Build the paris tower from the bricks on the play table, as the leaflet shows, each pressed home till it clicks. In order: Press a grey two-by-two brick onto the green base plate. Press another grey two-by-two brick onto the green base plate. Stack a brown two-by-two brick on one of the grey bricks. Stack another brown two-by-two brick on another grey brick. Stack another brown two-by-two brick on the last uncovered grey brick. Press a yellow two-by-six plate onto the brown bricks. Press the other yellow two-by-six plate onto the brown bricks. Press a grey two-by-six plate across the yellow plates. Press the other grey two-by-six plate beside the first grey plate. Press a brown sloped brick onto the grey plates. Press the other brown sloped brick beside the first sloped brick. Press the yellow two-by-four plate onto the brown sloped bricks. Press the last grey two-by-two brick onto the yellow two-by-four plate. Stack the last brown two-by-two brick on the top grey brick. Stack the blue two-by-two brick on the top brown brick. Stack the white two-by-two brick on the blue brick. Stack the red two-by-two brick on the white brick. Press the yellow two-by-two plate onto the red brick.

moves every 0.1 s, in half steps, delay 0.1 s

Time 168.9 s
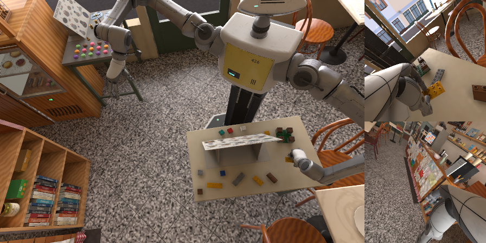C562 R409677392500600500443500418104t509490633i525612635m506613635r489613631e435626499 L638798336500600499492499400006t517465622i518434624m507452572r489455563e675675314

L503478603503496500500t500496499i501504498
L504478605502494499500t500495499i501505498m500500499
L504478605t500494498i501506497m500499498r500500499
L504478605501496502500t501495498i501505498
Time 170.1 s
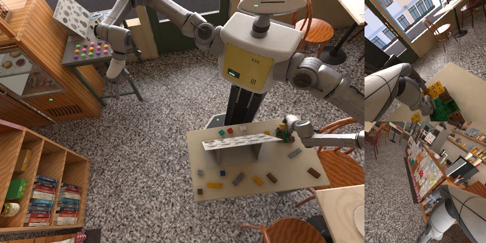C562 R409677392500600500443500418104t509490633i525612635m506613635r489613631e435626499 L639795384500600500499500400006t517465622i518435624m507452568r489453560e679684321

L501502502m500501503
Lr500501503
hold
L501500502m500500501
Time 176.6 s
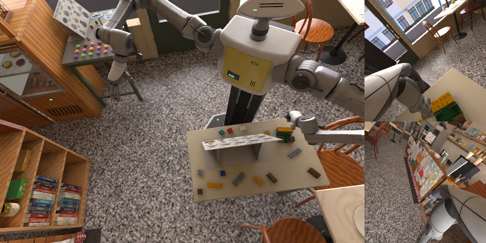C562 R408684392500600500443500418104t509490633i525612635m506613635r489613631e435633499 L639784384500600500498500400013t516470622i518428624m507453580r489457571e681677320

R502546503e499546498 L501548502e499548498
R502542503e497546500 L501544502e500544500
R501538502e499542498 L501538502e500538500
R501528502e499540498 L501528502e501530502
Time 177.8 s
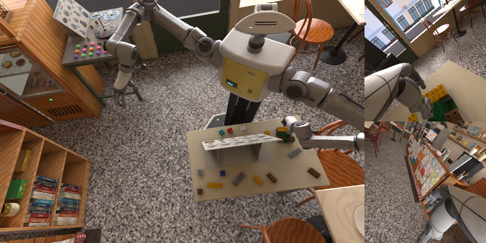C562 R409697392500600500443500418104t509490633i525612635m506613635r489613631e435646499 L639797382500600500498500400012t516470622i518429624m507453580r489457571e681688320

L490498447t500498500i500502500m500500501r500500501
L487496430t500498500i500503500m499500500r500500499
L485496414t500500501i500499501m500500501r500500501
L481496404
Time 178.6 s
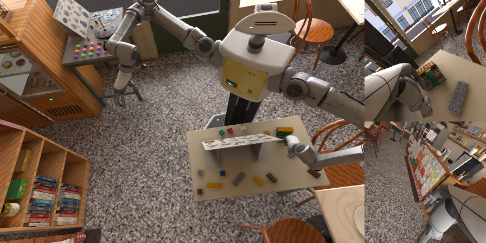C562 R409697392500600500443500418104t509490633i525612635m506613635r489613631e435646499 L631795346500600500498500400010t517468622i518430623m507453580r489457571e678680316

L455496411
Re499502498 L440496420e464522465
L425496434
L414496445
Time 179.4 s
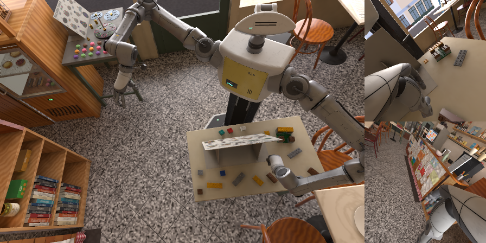C562 R409697392500600500443500418104t509490633i525612635m506613635r489613631e435646499 L597794320500600500497500400010t517468622i518430623m507453580r489457571e659693301

L400496473
L400496473
L401496475
L402496473
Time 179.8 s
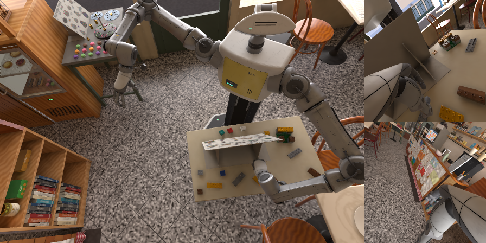C562 R408697392500600500443500418104t509490633i525612635m506613635r489613631e436646499 L575793314500600500498500400010t517468622i518430623m507453580r489457571e642701294

L401496472
L401496472e409520479
L402496473e407516483
L401496475
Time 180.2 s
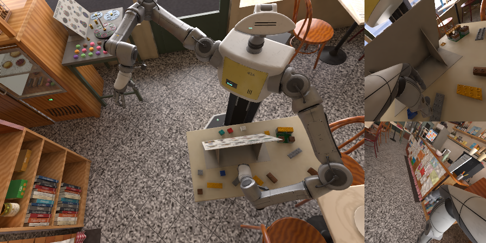C562 R408697392500600500443500418104t509490633i525612635m506613635r489613631e436646499 L553793307500600500498500400010t517468622i518430623m507453580r489457571e623706289

L402496473
L402496473
L401500472
L405508474
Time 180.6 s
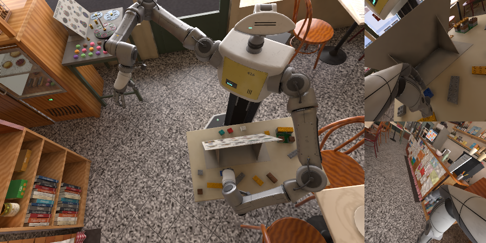C562 R408697392500600500443500418104t509490633i525612635m506613635r489613631e436646499 L531793301500600501497501400010t517468622i518430623m507453580r489457571e602710289

L420520477
L438532481
L464536489
L486536495
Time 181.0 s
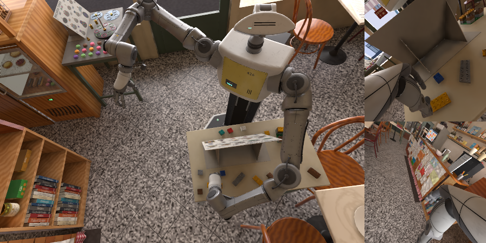C562 R408697392500600500443500418104t509490633i525612635m506613635r489613631e436646499 L516798298501600501497501400010t517468622i518430623m507453580r489457571e585715293

L500530497
L504518499
L503508500498502501500
R503498500
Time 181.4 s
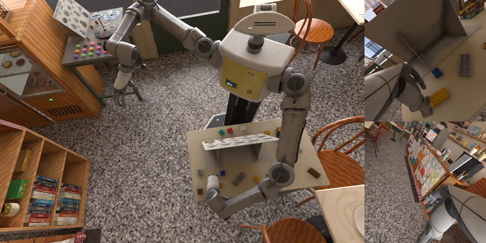C562 R408697392500600500443500418104t509490633i525612635m506613635r489613631e436646500 L516803297500600500497500400010t517468622i518430623m507453580r489457571e584718295

hold
hold
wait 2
L504498502
L506496501
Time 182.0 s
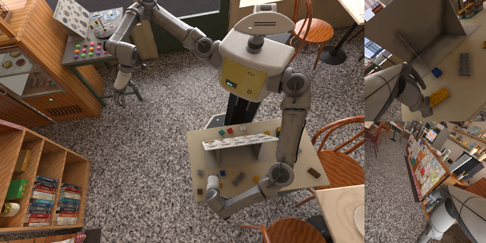C562 R408697392500600500443500418104t509490633i525612635m506613635r489613631e436646499 L516803297500600500497500400010t517468622i518430623m507453580r489457571e584718295

hold
L503498500
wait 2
L503512500
L501526502
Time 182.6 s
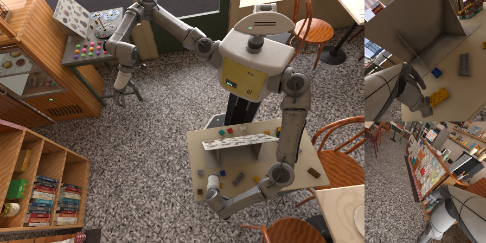C562 R408697392500600500443500418104t509490633i525612635m506613635r489613631e436646499 L516803297500600500497500400010t517468622i518430623m507453580r489457571e583718295

L501530502
L503528500
L504526502
L504522502
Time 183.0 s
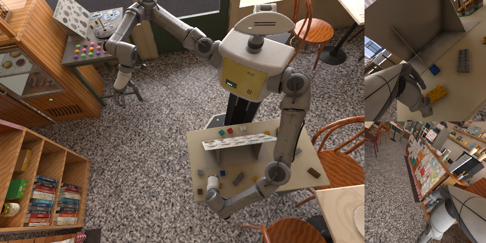C562 R408697392500600500443500418104t509490633i525612635m506613635r489613631e436646499 L516810297500600500497500400010t517468622i518430623m507453580r489457571e581722298

L503516500
L501510502t500498500i500501500
L501506502t501495500i500505500
L503502500t501495500
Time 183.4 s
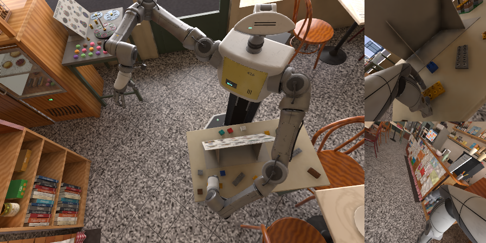C562 R408697392500600500443500418104t509490633i525612635m506613635r489613631e436646499 L516813297500600500497500400009t517467622i518431623m507453580r489457571e580724299

Lt501495500i500505500
Lt500498499i500501499
Lt501495498i501504498m500500499r500500499
Lt501492497i501507497m500500496r500500497
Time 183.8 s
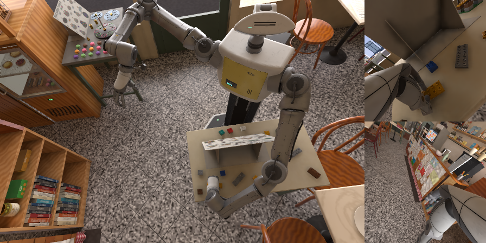C562 R408697392500600500443500418104t509490633i525612635m506613635r489613631e436646499 L516814297500600500497500400005t517464623i518433624m507453580r489457571e580724299

Lt501492497
L501492502t501494498i501506498m500500496r500500497
L503484500t500496499i500503499m500500497r500500497
L503474500m500500497r500500497
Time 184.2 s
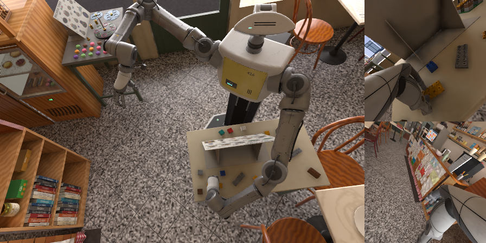C562 R408697392500600500443500418104t509490633i525612635m506613635r489613631e436646499 L516813297500600500497500400005t517464623i518433624m507453575r489457568e581723298

L504466502m500500497r500499497
L510458503i501504498
L522454506
L545460514r500499499
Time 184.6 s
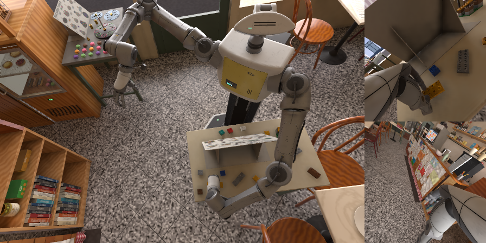C562 R408697392500600500443500418104t509490633i525612635m506613635r489613631e436646499 L517805297500600499497499400005t517464623i518433624m507453572r489456564e586718294

L570470520t501495498i501505498m500499499
L591480524t501494498r500499498
L604488529t501493497i501506497m500499498r500499498
L610492533t501493497i501507497m500499497r500499498
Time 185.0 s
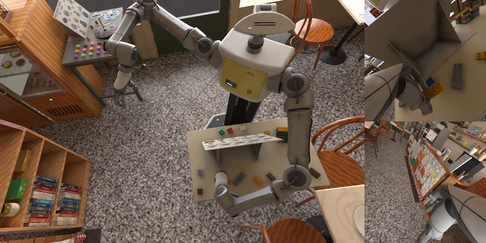C562 R408697392500600500443500418104t509490633i525612635m506613635r489613631e436646499 L532799302499600498497498400005t517464623i519433624m507452571r489455563e606713290

L610494533t501492497i501508497r500499498
L610496530t500492498
L610496530
L611494531t501492497
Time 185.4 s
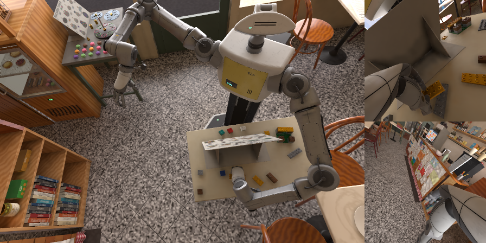C562 R408697392500600500443500418104t509490633i525612635m506613635r489613631e436646499 L555798308499600499497499400006t517464623i518433624m507451568r489454561e628708291

L610494533
L610496533
L610496533
L610494533t500493498i501507497m500500499
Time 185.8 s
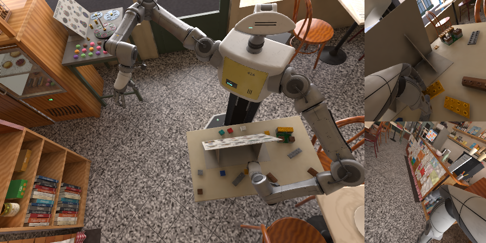C562 R409697392500600500443500418104t509490633i525612635m506613635r489613631e436646499 L579797315499600499497499400005t517464622i518433624m507451568r489453561e647701296

L608494531t500492497
L608494531t500493498
L607494532t500494498i501506497
L605492536t500497499i501504498m500500501
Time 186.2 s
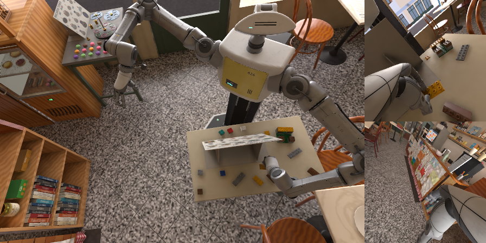C562 R409697392500600500443500418104t509490633i525612635m506613635r489613631e435646499 L602796321499600499497499400005t517464623i518433624m507451567r489453561e664691304

L600490543m500501503r500501502
L593490557
L584488572m500501503r500501503
L567484585
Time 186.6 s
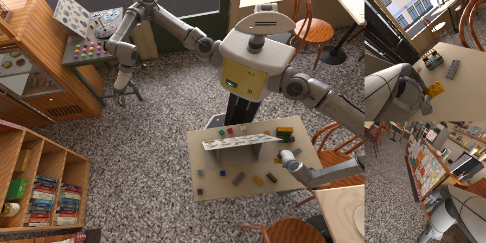C562 R409697392500600500443500418104t509490633i525612635m506613635r489613631e435646499 L623794332500600499497499400005t517464623i519434624m507452570r489454562e676680314

L551482594
L540484603m500500501e516474521
L531484604t500495498
L524490592t501494498i501505498m500500499r500500499
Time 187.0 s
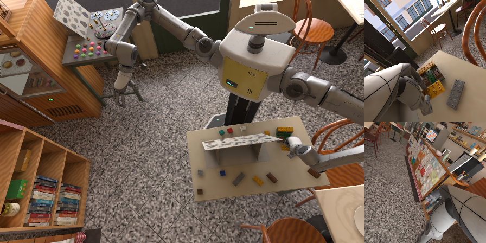C562 R409697392500600500443500418104t509490633i525612635m506613635r489613631e435646499 L634791353500600499497499400005t517464623i519434624m507452572r489455564e680674319

L522500579i501506498m500499498r500499498
L515516554t501493497i501507497m500499497
L508528531t501492497r500499498
L504526515t501493497m500500498
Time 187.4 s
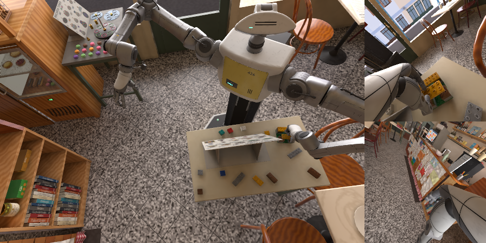C562 R409697392500600500443500418104t509490633i525612635m506613635r489613631e435646499 L638792367500600499497499400006t517464622i518434624m507452569r489454562e681678320

L501516504t501494498i501506497
L501506502i501505498
Lt500496499i500503499m500500501r500501501
L501500502m500500502r500501502
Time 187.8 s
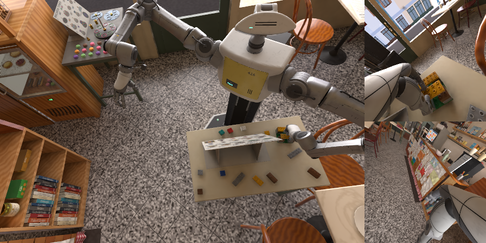C562 R409697392500600500443500418104t509490633i525612635m506613635r489613631e435646499 L638796368500600500497500400005t517464622i518433624m507452568r489453561e681680319

Lm500501503
hold
hold
hold
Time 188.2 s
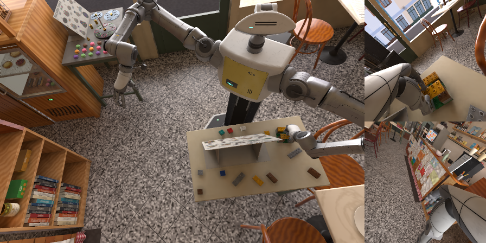C562 R409697392500600500443500418104t509490633i525612635m506613635r489613631e435646499 L638796368500600500497500400005t517464623i518433624m507453571r489454563e681680319

L498500501
hold
Li501504498m500500501r500501501
hold
hold
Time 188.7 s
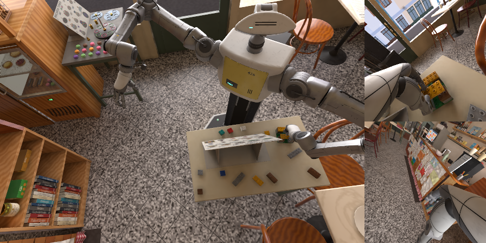C562 R409697392500600500443500418104t509490633i525612635m506613635r489613631e435646499 L638796368500600500497500400005t517464623i518433624m507453571r489455563e681681319

L503510500i500503499r500500501
L503520500t500497499m500500501
L503522500
L503518500r500500501
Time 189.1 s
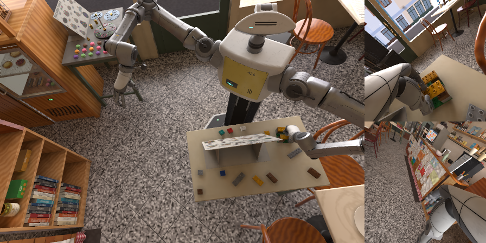C562 R409697392500600500443500418104t509490633i525612635m506613635r489613631e435646499 L638799368500600500497500400005t517464623i518433624m507453572r489455564e681684319

L501514502m500500501
L500510503500502500500
hold
L500502500500500500500
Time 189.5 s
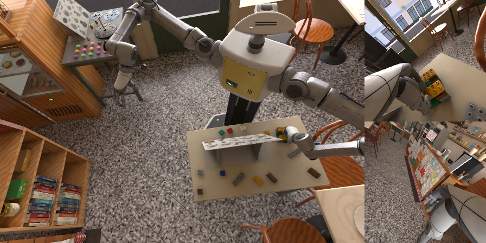C562 R409697392500600500443500418104t509490633i525612635m506613635r489613631e435646499 L638802368500600500496500400005t517464623i518433624m507453573r489455565e680686318

L501502502
L501502504
L500502503t500496499
L499502498i501504499m500500499r500500499
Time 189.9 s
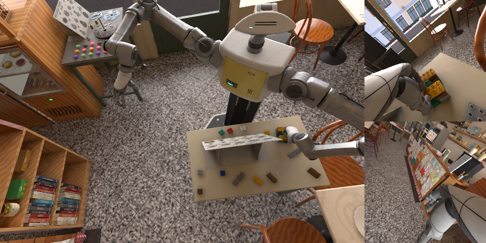C562 R409697392500600500443500418104t509490633i525612635m506613635r489613631e435646499 L638802368500600500496500400005t517465623i518434623m507453573r489455565e680686318

L499502496t501495498i501504498m500500498
L502502496t501494498i501505498m500499497r500499498
L506502498r500499498
L507502502m500499498r500499498
